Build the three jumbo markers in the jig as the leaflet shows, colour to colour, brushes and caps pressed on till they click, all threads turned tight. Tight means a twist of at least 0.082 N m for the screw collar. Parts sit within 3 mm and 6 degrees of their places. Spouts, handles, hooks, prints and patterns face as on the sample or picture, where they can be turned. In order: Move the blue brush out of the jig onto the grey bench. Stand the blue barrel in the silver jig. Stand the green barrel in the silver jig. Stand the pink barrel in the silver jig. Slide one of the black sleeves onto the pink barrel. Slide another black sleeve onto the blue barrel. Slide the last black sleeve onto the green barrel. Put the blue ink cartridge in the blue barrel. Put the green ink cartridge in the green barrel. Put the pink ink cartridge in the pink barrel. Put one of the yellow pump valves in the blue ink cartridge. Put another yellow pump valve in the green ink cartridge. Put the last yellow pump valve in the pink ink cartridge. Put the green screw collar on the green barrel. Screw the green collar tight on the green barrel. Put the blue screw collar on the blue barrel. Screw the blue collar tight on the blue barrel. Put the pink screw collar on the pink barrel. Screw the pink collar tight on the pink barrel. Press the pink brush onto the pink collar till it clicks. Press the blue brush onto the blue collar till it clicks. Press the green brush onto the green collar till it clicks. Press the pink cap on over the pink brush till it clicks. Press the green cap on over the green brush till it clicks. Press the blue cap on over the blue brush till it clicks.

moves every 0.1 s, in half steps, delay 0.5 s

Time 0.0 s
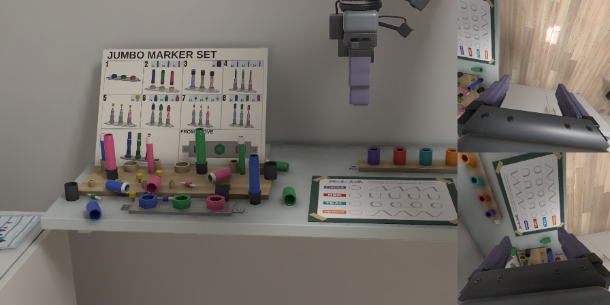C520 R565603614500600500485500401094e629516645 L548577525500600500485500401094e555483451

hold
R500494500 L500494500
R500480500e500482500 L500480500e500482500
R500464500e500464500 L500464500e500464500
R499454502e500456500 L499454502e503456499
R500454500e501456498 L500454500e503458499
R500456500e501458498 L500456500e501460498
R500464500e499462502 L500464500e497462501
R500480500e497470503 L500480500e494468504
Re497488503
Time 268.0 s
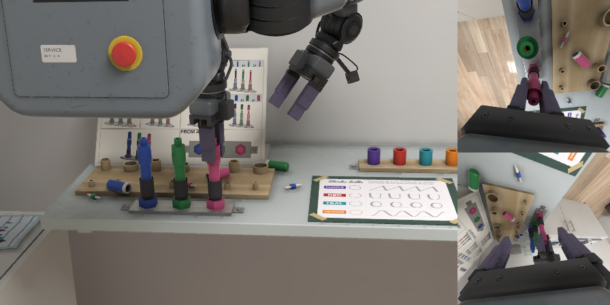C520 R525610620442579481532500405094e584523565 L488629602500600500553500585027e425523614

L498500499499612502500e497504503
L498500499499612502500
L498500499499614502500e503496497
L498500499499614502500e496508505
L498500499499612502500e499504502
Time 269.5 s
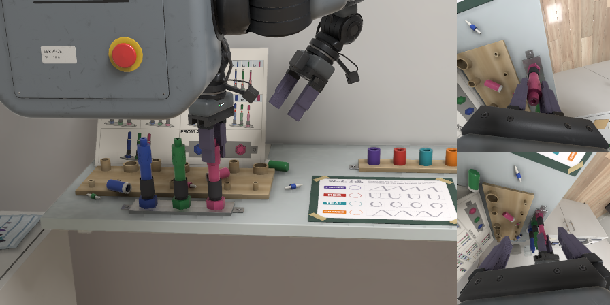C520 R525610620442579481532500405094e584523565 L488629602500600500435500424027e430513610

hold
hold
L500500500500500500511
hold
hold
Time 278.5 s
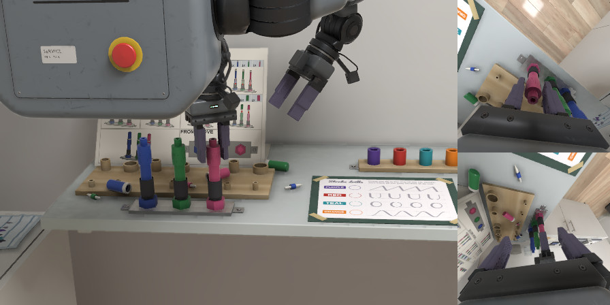C520 R525610620442579481532500405094e584523565 L488629602500600500409500459038e429513610

L500500500500400500500
L502500501500400500500
L500500500500400500500
L500502500500400500500e497518503
L500502500500400500500e503502499
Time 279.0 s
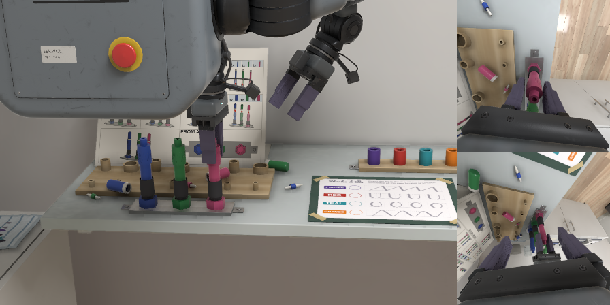C520 R525610620442579481532500405094e584523565 L488629602501600500481500402038e425522614

L500500500500402500500e500502500
L501500498500416500500e503494499
L500500500500436500482
L500500500500466500500
L498500499499490502500
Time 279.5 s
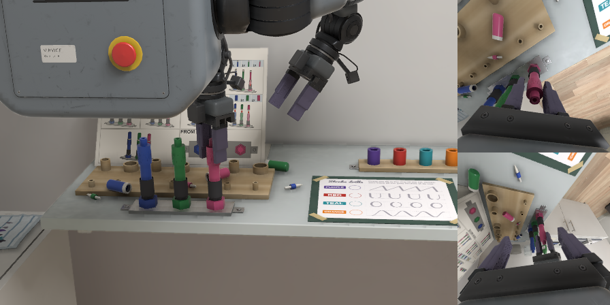C520 R525610620442579481532500405094e584523565 L488629602501600500570500429038e422530616

hold
L500500500500500500500
hold
hold
L500500500500500500490
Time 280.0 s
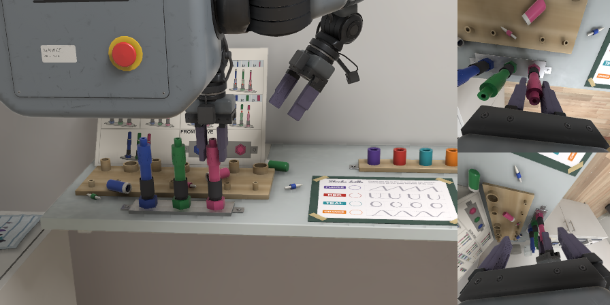C520 R525610620442579481532500405094e584523565 L488629602500600500598500480028e422530616

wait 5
L500500500500518500500
L500500500500540500500e506482496
L500500500500564500500
L498500499501582503500
L499500497501594503500
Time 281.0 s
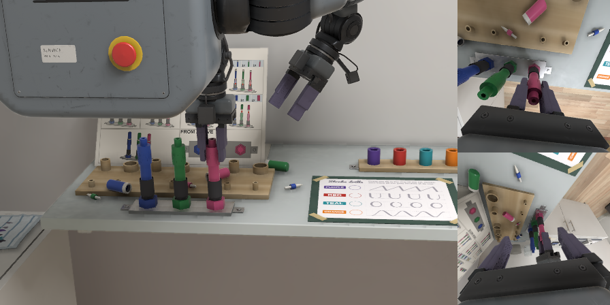C520 R525610620442579481532500405094e584523565 L488629602500600500598500480027e422530616

L500500500499598502500
L500500500499598502500
L500500500500590500500e514468489
L500500500500572500500
L500500500500550500500
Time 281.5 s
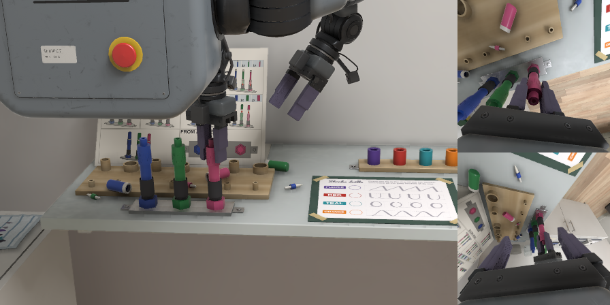C520 R525610620442579481532500405094e584523565 L488629602500600501574500433028e424526615

L500500500500528500500
hold
hold
L500500500500502500512
hold
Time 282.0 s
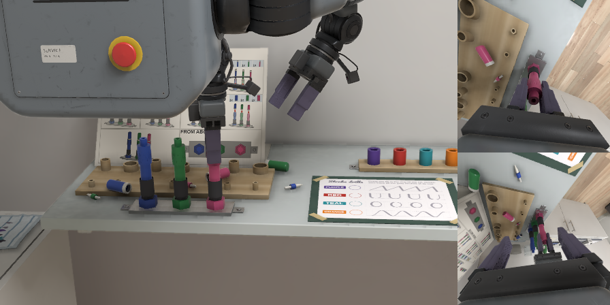C520 R525610620442579481532500405094e584523565 L488629602500600500505500400028e427519613

hold
hold
hold
hold
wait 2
L500482500
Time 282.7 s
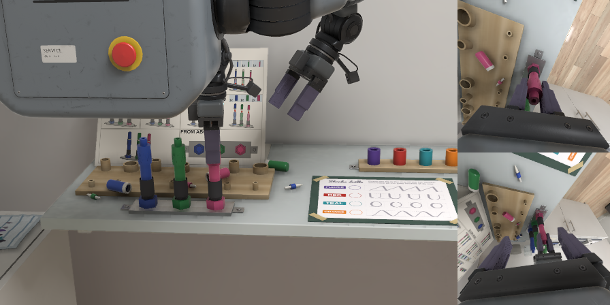C520 R525610620442579481532500405094e584523565 L488629602500600500498500400036e427518612

L500460500500500500491
L500434500
L500414500
L500404500
L500402500500500500500
L499404502498502499500e472438480
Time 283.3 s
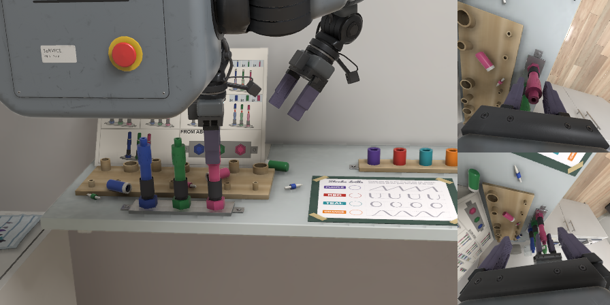C520 R525610620442579481532500405094e584523565 L488628602500600500497500400040e427517612

L495414506495506496500
L489460519489514482500
L482510534479524468500
L478552538476528465500
L479574536479526464500
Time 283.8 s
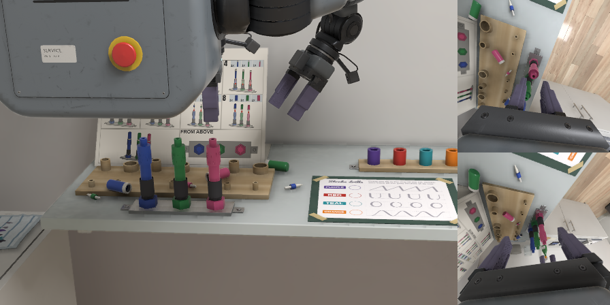C520 R525610620442579481532500405094e584523565 L488604602500600500497500400031e421502610

L481582536482524463500
L479582536484524462500
L479580536487522461500
L481580536487520461500
L482582534489520462500
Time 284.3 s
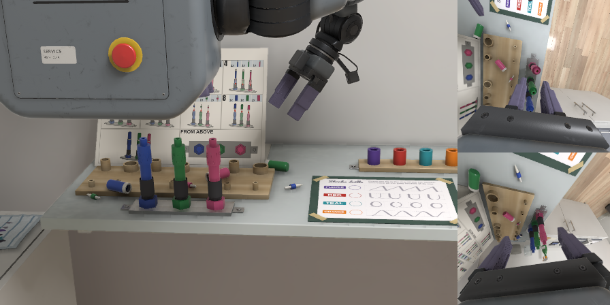C520 R525610620442579481532500405094e584523564 L484599608519597486480489403031e400504614

L481582533491518463500
L481580531493516464500
L482578529494514466500
L488562521496510474500
L493540515497504483500
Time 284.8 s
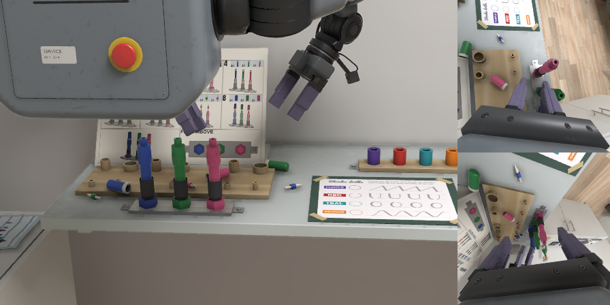C520 R525610620442579481532500405094e584523564 L479619617544583466457487411031e382528620

L497520507500502491500
hold
hold
hold
hold
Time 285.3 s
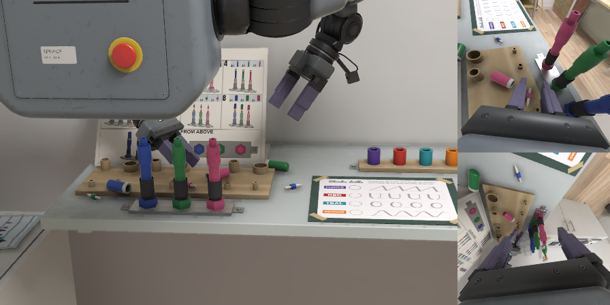C520 R525610620442579481532500405094e584523565 L474642626563560451439499420031e381550618

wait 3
L499512502497498501500
L499524502
L501528498
L500524500
L500514500
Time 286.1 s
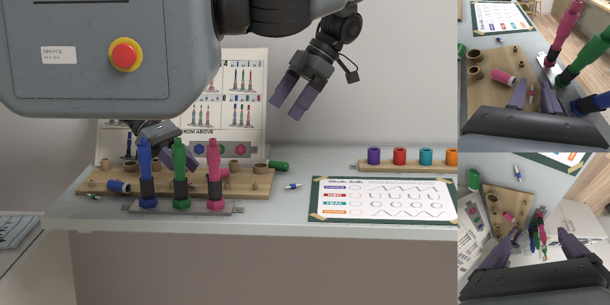C520 R525610620442579481532500405094e584523565 L474645627565558450439501421031e382553618

hold
hold
hold
L498500499500500500479
hold
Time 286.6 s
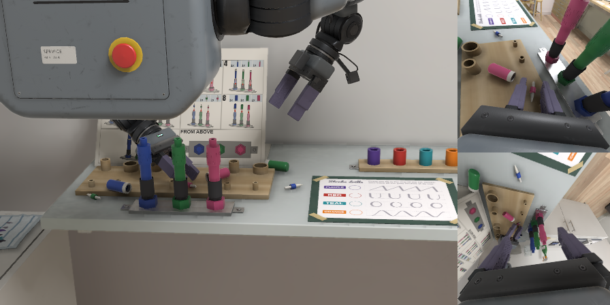C520 R525610620442579481532500405094e584523565 L474650627565557450439500420031e384557617

L500500500
hold
hold
hold
L500500500500500500494
hold
